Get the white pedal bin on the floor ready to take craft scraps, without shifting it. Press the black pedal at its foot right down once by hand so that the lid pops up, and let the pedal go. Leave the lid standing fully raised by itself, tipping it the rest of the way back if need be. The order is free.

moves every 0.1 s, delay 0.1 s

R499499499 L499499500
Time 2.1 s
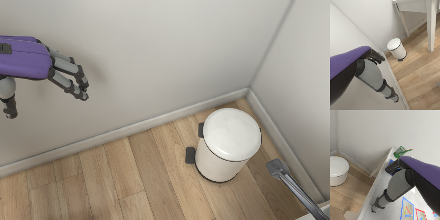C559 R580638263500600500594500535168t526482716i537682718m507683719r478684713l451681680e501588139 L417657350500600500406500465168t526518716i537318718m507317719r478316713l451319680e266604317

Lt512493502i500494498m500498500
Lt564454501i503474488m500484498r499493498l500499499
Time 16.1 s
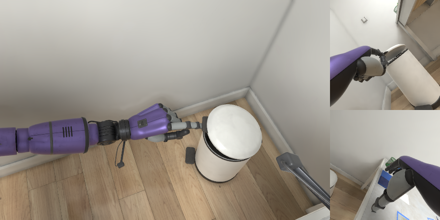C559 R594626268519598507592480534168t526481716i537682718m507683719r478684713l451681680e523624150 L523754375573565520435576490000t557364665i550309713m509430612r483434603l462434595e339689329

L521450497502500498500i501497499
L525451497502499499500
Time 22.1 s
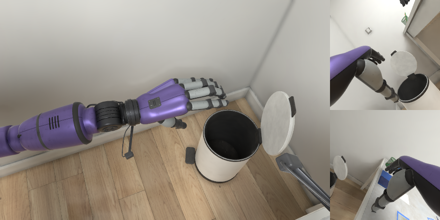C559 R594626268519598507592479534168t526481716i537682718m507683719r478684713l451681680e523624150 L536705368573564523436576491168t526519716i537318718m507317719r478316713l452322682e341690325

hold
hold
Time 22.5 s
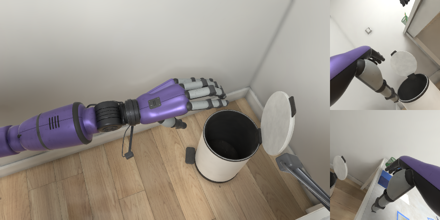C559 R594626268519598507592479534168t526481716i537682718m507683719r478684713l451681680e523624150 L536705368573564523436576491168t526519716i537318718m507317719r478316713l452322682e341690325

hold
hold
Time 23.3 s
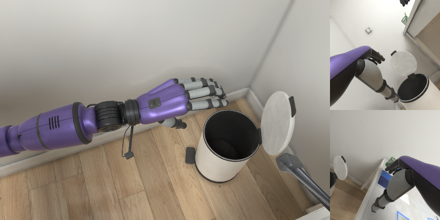C559 R594626268519598507592479534168t526481716i537682718m507683719r478684713l451681680e523624150 L536705368573564523436576491168t526519716i537318718m507317719r478316713l452322682e341690325

hold
hold
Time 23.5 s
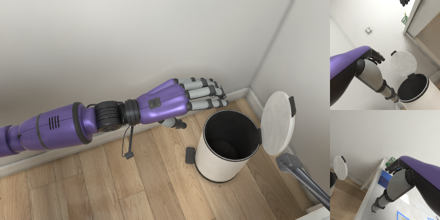C559 R594626268519598507592479534168t526481716i537682718m507683719r478684713l451681680e523624150 L536705368573564523436576491168t526519716i537318718m507317719r478316713l452322682e341690325

done
